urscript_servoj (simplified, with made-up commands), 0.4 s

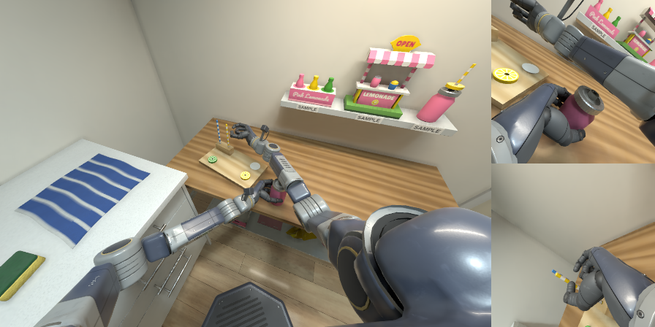R joints 22 45 -30 42 124 -27 -15, 763 -173 172, 48 88 0, 88 -48 0, 12, tips 17 28 106, 17 66 107, 6 44 74, -10 40 66, -21 39 60. L joints -2 45 -87 63 33 0 93, 425 -281 57, -30 -89 -35, -95 32 0, 57, tips 14 -11 124, 21 -82 125, 4 -84 125, -12 -84 122, -28 -80 109. Torso joints 559. Base. Head -19 47. Camera 109 -27 641, 65 -22 -73, -32 -95 0
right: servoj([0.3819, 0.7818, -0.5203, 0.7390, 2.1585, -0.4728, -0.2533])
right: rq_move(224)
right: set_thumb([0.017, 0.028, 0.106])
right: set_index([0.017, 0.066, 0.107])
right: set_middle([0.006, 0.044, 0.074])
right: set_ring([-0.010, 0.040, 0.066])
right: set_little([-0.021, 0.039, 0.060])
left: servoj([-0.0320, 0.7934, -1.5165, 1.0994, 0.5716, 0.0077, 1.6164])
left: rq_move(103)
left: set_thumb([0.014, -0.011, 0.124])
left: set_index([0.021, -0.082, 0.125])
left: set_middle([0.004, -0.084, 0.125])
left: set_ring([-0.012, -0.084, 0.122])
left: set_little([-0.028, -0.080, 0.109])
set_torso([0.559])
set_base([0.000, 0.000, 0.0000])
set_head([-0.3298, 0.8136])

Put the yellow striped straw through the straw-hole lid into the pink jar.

right: servoj([0.3005, 0.8094, -0.4727, 0.6855, 2.1830, -0.4433, -0.3003])
right: rq_move(230)
right: set_thumb([0.017, 0.029, 0.107])
right: set_index([0.017, 0.065, 0.108])
right: set_middle([0.006, 0.044, 0.075])
right: set_ring([-0.010, 0.040, 0.065])
left: servoj([-0.0327, 0.7944, -1.5178, 1.0980, 0.5731, 0.0088, 1.6179])
left: rq_move(143)
left: set_thumb([0.016, -0.052, 0.113])
left: set_index([0.020, -0.061, 0.121])
left: set_middle([0.005, -0.069, 0.122])
left: set_ring([-0.012, -0.078, 0.121])
left: set_little([-0.027, -0.079, 0.109])
set_base([0.000, 0.000, 0.0005])
